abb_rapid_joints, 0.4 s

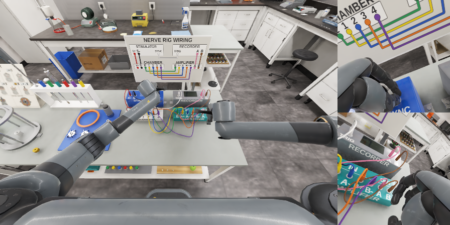R joints 56 80 -87 135 26 -72 107, 486 -216 143, 0 0 -100, 94 -34 0, 9, tips 17 29 108, 26 64 109, 6 44 75, -13 40 66. L joints 38 22 -43 76 9 -57 66, 713 76 108, 17 -19 -97, -97 -17 -14, 0, tips 18 -49 121, 25 -60 125, 6 -46 120, -14 -43 57. Torso joints 713. Base. Head 0 52. Camera 120 -1 661, 62 0 -78, 0 -100 0
T_ROB_R: MoveAbsJ [56.0,80.2,-86.9,135.2,25.9,-71.9,106.9], vmax, fine, tool0;
T_ROB_R: g_MoveTo 9.0;
T_ROB_R: Set_thumb [16.9,28.6,107.6];
T_ROB_R: Set_index [25.5,64.0,109.1];
T_ROB_R: Set_middle [5.6,44.1,74.6];
T_ROB_R: Set_ring [-13.1,40.4,66.5];
T_ROB_L: MoveAbsJ [38.4,21.7,-42.6,76.3,8.9,-56.7,65.6], vmax, fine, tool0;
T_ROB_L: g_MoveTo 0.0;
T_ROB_L: Set_thumb [18.3,-49.3,121.2];
T_ROB_L: Set_index [24.6,-59.5,125.2];
T_ROB_L: Set_middle [5.6,-46.2,120.4];
T_ROB_L: Set_ring [-13.5,-42.6,56.7];
Set_torso [712.9];
Set_base [0.0,0.0,0.0];
Set_head [0.0,51.9];

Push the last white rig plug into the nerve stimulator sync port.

T_ROB_R: MoveAbsJ [56.1,80.3,-86.8,135.2,26.2,-71.8,106.7], vmax, fine, tool0;
T_ROB_R: g_MoveTo 8.8;
T_ROB_R: Set_thumb [17.3,28.3,107.5];
T_ROB_R: Set_index [25.6,64.2,109.1];
T_ROB_R: Set_middle [5.6,43.9,74.2];
T_ROB_R: Set_ring [-13.3,40.6,65.9];
T_ROB_L: MoveAbsJ [38.9,21.6,-42.2,76.6,10.1,-58.5,64.9], vmax, fine, tool0;
T_ROB_L: g_MoveTo 26.2;
T_ROB_L: Set_thumb [17.2,-23.8,123.7];
T_ROB_L: Set_index [25.8,-71.0,125.1];
T_ROB_L: Set_middle [5.6,-67.6,124.4];
T_ROB_L: Set_ring [-13.4,-40.6,65.5];
